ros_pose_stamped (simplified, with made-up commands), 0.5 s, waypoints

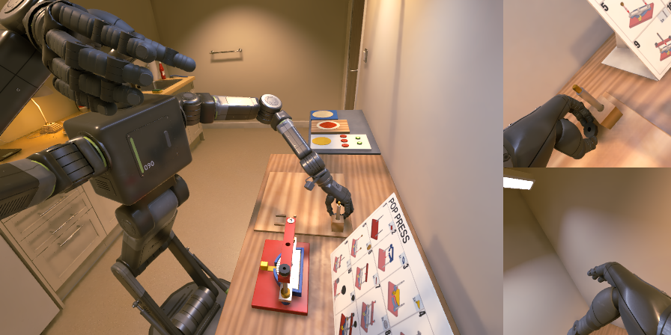R 492 -271 685, 85 35 -39, 45 -88 18, 96, tips 15 -12 123, 21 106 124, 4 106 125, -13 107 122, -28 104 102. L 542 336 32, 0 0 -100, -100 -4 0, 23, tips 15 -27 124, 24 -65 125, 6 -65 125, -10 -40 58, -21 -40 52. Base. Camera 693 -460 716, -47 73 -50, 87 49 -10
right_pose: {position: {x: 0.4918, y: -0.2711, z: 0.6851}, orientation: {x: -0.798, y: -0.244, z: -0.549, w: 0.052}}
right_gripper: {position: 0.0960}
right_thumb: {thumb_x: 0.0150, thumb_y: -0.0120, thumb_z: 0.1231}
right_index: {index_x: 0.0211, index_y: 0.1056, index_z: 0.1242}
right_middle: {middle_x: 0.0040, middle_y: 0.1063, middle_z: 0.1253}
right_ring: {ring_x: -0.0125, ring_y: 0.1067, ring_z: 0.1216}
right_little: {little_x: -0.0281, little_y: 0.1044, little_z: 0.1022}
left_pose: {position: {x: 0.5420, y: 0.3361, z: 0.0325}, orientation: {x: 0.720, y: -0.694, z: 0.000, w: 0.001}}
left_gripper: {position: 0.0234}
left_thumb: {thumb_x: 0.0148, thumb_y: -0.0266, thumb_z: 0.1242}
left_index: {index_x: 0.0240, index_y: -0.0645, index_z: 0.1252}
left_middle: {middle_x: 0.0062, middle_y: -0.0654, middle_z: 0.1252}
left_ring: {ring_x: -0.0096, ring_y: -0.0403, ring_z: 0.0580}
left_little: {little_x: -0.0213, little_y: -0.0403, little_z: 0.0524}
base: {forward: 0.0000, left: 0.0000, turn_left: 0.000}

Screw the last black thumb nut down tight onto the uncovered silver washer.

right_pose: {position: {x: 0.4918, y: -0.2712, z: 0.6851}, orientation: {x: -0.798, y: -0.243, z: -0.549, w: 0.052}}
left_pose: {position: {x: 0.5417, y: 0.3367, z: 0.0687}, orientation: {x: 0.719, y: -0.695, z: 0.000, w: 0.001}}
left_gripper: {position: 0.0088}
left_thumb: {thumb_x: 0.0159, thumb_y: -0.0386, thumb_z: 0.1211}
left_index: {index_x: 0.0230, index_y: -0.0575, index_z: 0.1232}
left_middle: {middle_x: 0.0062, middle_y: -0.0604, middle_z: 0.1232}
left_ring: {ring_x: -0.0106, ring_y: -0.0418, ring_z: 0.0565}
left_little: {little_x: -0.0211, little_y: -0.0409, little_z: 0.0517}
base: {forward: 0.0000, left: -0.0001, turn_left: 0.000}
